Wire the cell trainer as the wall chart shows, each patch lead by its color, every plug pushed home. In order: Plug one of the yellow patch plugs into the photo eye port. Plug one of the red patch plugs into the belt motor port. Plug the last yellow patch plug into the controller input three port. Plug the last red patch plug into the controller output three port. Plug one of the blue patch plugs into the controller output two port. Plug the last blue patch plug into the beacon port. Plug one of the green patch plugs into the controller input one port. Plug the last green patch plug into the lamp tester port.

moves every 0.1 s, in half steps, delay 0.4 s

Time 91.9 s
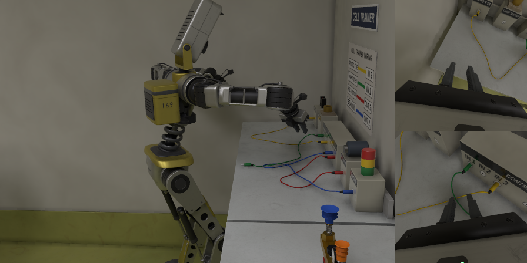C516 R603630689543578545573500431028e560571596 L547614794572569501502500400028e439574816

R465502479500460500500
R468502479500460500500
R467502478498460499500
R467502478498460499500
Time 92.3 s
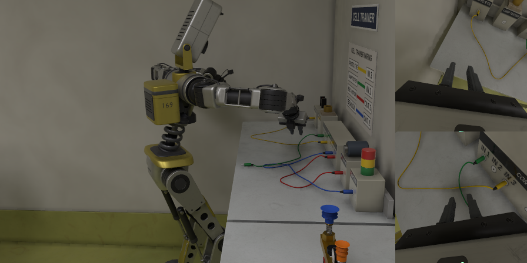C516 R596630684529578556589500455028e553572588 L547614794572569501502500400028e439574816

R467502478500460500500
R468502476499462502500
R466502475500462500500e493498492
R466502475500460500500e495498494
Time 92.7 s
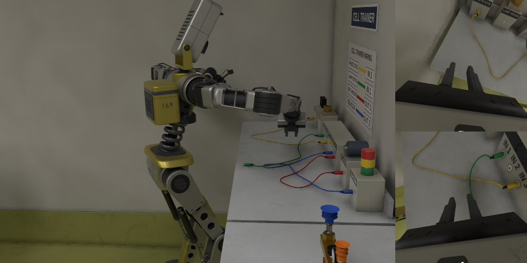C516 R589630679512578562598500482028e548573583 L547614794572569501502500400028e439574816

R466502475500460500500e498500496
R468502476500462500500e500502497
R469502475500462500500
R467502473500462500500
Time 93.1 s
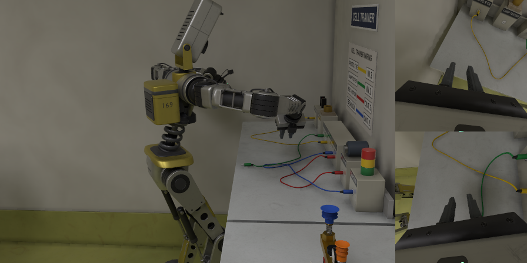C516 R582631674493578562599500511028e546573581 L547614794572569501502500400028e439574816

R467502473500462500500
R467502473500462500500
R467502473500460500500
R469502472498460499500
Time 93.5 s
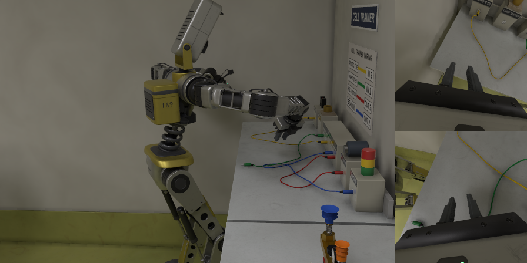C516 R574631669476578558592500539028e545574581 L547614794572569501502500400028e439574816

R469502472497462500500
R469502472499462502500
R469502472500462500500
R470502470500462500500
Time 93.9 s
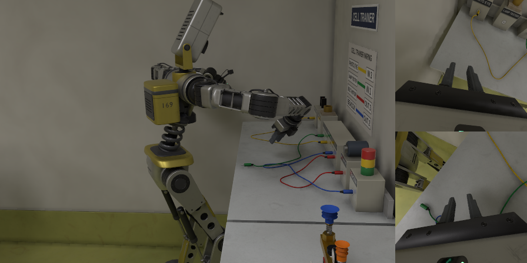C516 R567631663460578549577499564028e545574581 L547614793572569501502500400028e439574816

R470502470500462500500
R467506471499462502500e506494505 Le500502500
R467510468499462502500
R466516465500462500500
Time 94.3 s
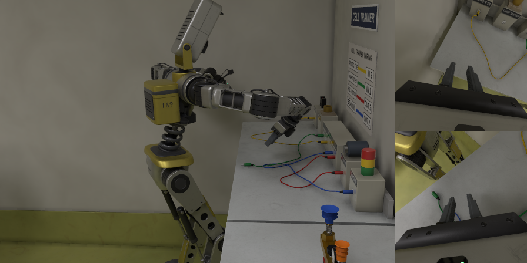C516 R560632657448578535555499583028e546574581 L547614794572569501502500400028e439574816

R465524467500464500500
R472522474500472500500
R480516483500482500500
R490508490500492500500
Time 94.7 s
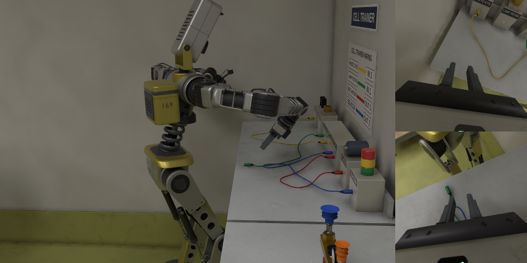C516 R554633650440578519529500596028e546574582 L547614794572569501502500400028e439574816

hold
hold
hold
R484512501500498500500
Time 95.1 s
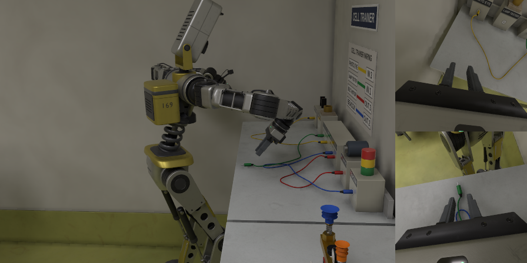C516 R547637644437578506508499600028e546575582 L547614794572569501502500400028e439574816

R472526501497496500500
R464536501497496500500
R464538501500496500500
R472536501500496500500
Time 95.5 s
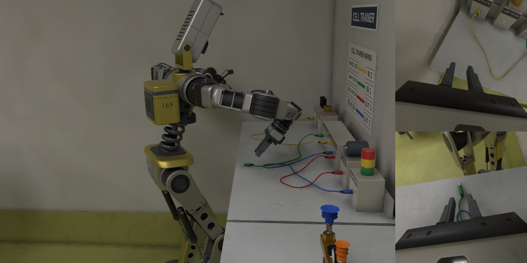C516 R547638644437578505507499600028e546575581 L547614794572569501502500400028e439574816

R484530501
R493516500
hold
R500500500
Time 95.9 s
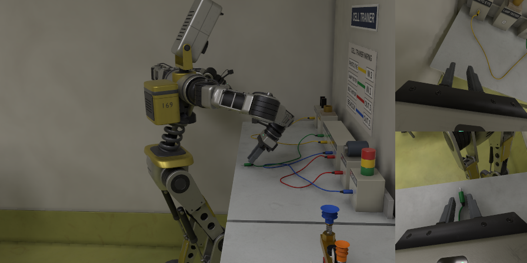C516 R539645644437578502504500600028e546576582 L547614794572569501502500400028e439574816

hold
R502500501500500500472
R500500500
hold
hold
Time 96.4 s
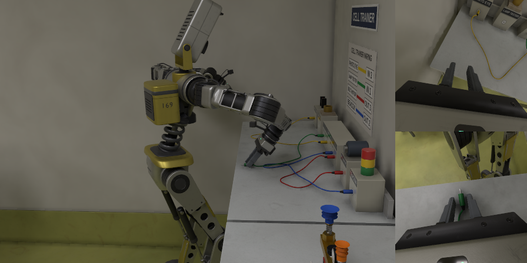C516 R538648644437578502503501600028e546578582 L547614793572569501502500400028e439574816

R500496500
R500476500
R502456504500504500500
R508446516499512502500
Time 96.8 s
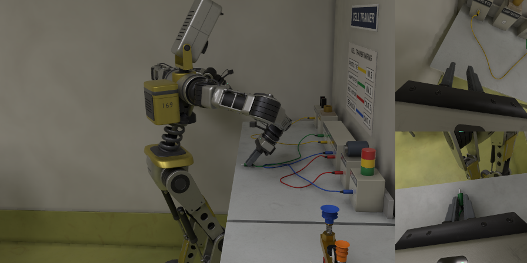C516 R538649644437578502503501600012e546578582 L547614794572569501502500400028e439574816

R517448527497522500500
R524468538494530501500
R527490545494534501500
R527500547496536502500e519492511
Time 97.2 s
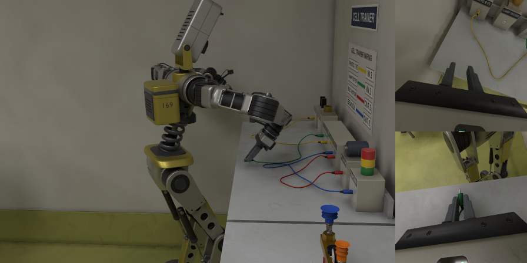C516 R538642645437578503506501600012e545577581 L547614793572569501502500400028e439574816

R529500549496538502500
R530498547496538502500
R530500547496538502500
R530500547496538502500
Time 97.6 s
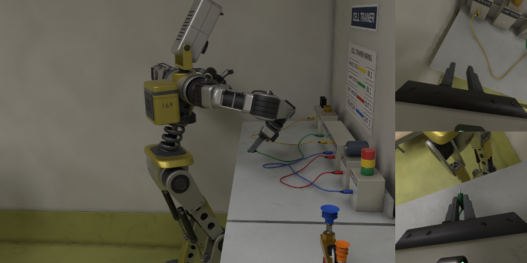C516 R543637653439578514528505596012e547575582 L547614794572569501502500400028e439574816

R530498547496538502500
R531498545496538502500
R531500545496538505500
R531500545496538505500
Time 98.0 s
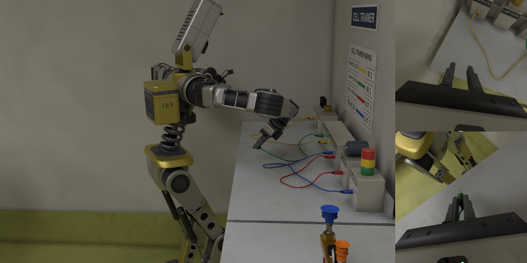C516 R550636664443577528554509584012e550574585 L547614794572569501502500400028e439574816

R531500545498538503500
R530498547498536503500
R531498545496536505500
R532500544496538505500e515492516
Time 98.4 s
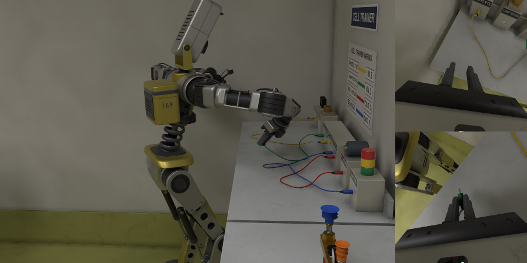C516 R557636674451577541575513565012e553575588 L547614793572569501502500400028e439574816

R532500544499538504500e514490515
R531498545499538504500
R531498545499538504500
R532498544499538504500
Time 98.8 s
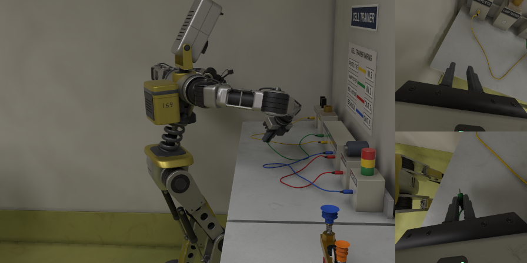C516 R563636684461577551589517541012e556575591 L547614794572569501502500400028e439574816

R532500544499538504500
R532500544501536506500
R534498545501536506500
R533498542501538506500
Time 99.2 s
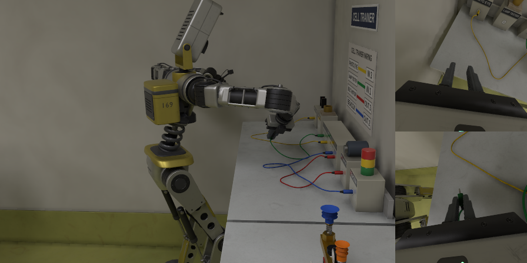C516 R570636694475576560597521514012e560573595 L547614794572569501502500400028e439574816

R533498542501538506500
R533498542502538504500e519470539
R533500542502538504500
R533498542502538504500
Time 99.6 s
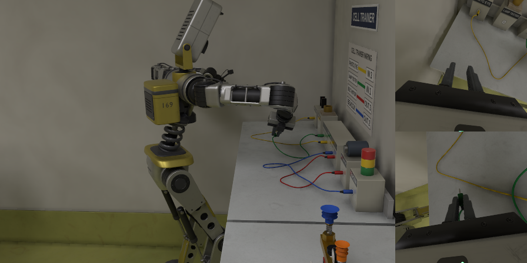C516 R578636703489575565596525487012e563572601 L547614793572569501502500400028e439574816

R532498541502538507500
R532498541502538507500
R535500541504540505500
R535500541504540505500
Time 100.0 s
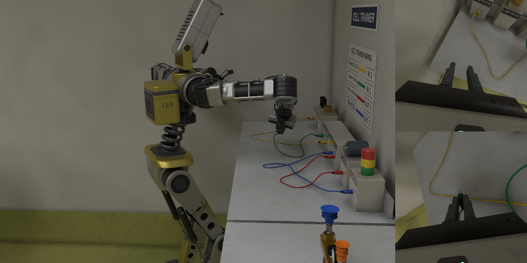C516 R585636713505574567588529462012e568566610 L547614794572569501502500400028e439574816

R535498541505538504500
R533498539505538504500
R533498539505538504500
R533498539505538504500
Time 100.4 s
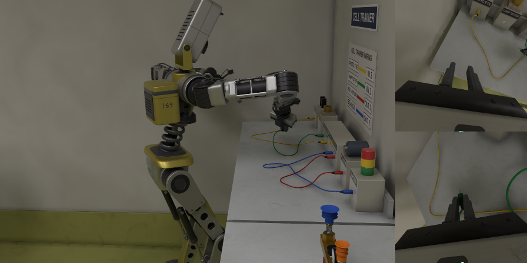C516 R592635722521574565572533439012e571564620 L547614794572569501502500400028e439574816

R533498539505538504500e507518555
R531500538506538502500e506514559
R531500538504538501500
R531498538504538501500
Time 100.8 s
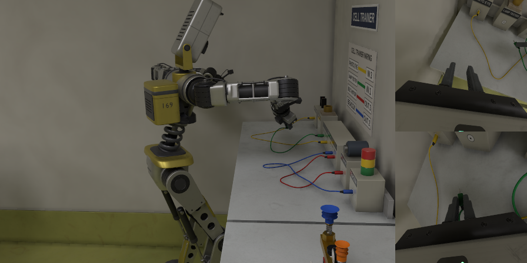C516 R599635730536572559552537423012e574571629 L547614793572569501502500400028e439574816

R533498537506538502500
R537504527507538500500
R543508519507536500500
R551514508507536500500
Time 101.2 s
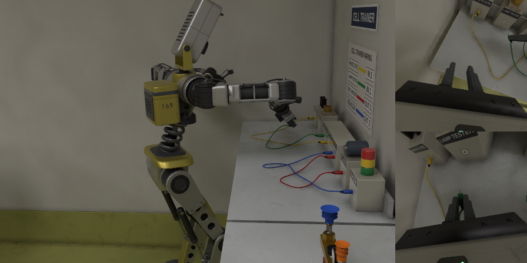C516 R606635739550571549527540413012e575575641 L547614794572569501502500400028e439575816

R554516498508534499500
R542514494508524499500
R530510493506516499500
R515504496503508500500
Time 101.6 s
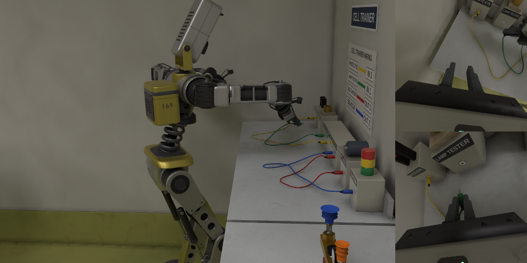C516 R615636744562570537502545411012e573579654 L547614794572569501502500400028e439575816

R506502499
hold
hold
R506500499501500498500e500492503
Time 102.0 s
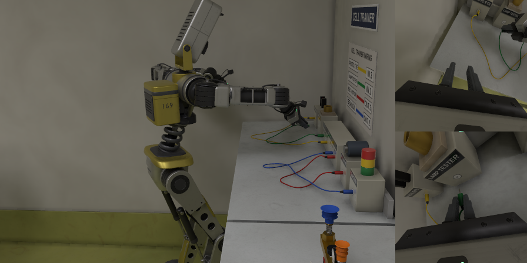C516 R624639743568568529487550414012e572583659 L547614793572569501502500400028e439574816

R513498500500502497500e498494506
R520498497e498498503
R522500497500500500500
R525500496
R524500498
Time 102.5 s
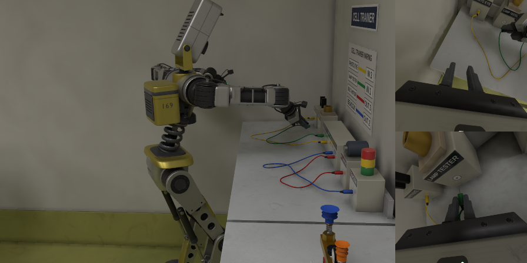C516 R624639743568567529487550414012e571583659 L547614794572569501502500400028e439574816

R520500497
R517500497
R517500497
R520498497
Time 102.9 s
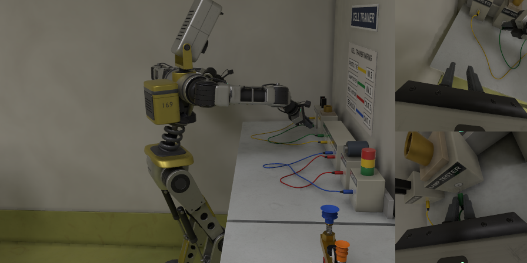C516 R629639742569567528487550414012e571583660 L547614793572569501502500400028e439574816

R520500497
R522500497
hold
R518498496
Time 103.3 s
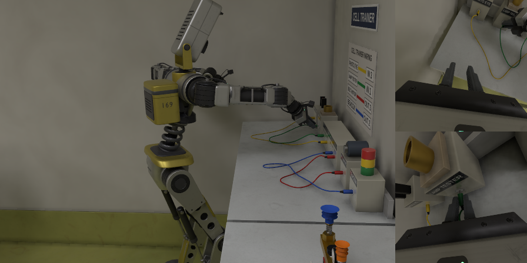C516 R632639742568567529487550414012e571584661 L547614793572569501502500400028e439574816

R507498498
R498498499
R497498498
hold
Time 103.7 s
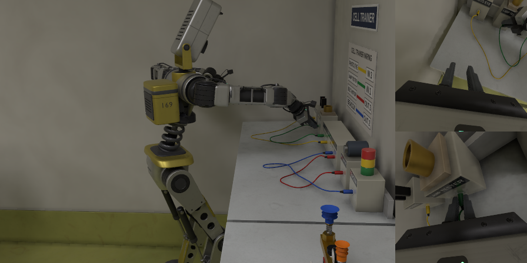C516 R634639742568568529487550414012e571584661 L547614793572569501502500400028e439574816

hold
R497498500500500500516
hold
hold
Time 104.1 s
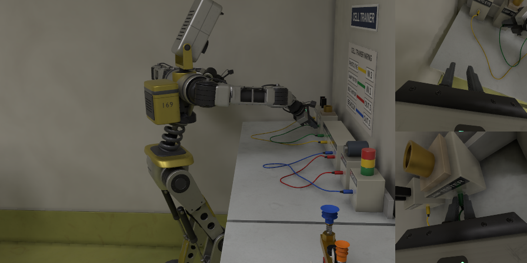C516 R634639742568567529487550414012e571584661 L548614794572569501502500400028e439574816

hold
R497498500
R483486503
R466470505
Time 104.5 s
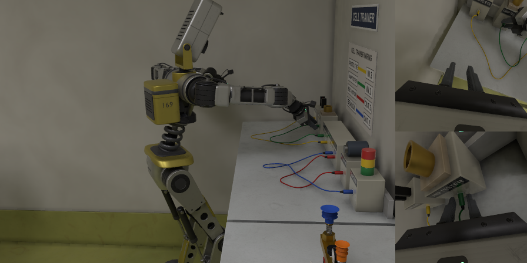C516 R634639742568567529487550414028e571584661 L547614793572569501502500400028e439574816

R462450504494500501500
R463438503486500502500
R456444502475500504500
R442456504467500508500e489452539 Le500502500
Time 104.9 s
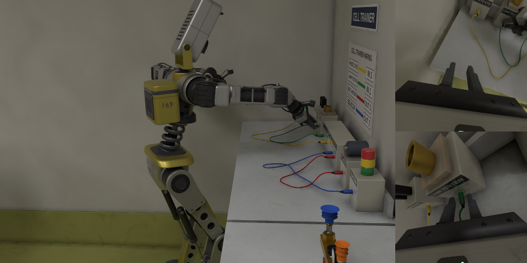C516 R632638742569567529487550414028e571583660 L547614794572569501502500400028e439574816

R432462504464500508500e484454545
R428462504462500507500
R428464504462500507500
R433468503465500507500
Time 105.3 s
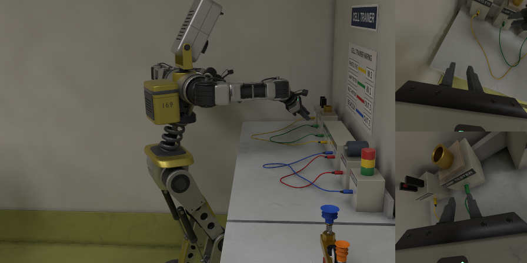C516 R624626743568570522487541410028e572575661 L547614793572569501502500400028e439574816

R448476504474500505500
R466482502482500504500
R483490500
hold
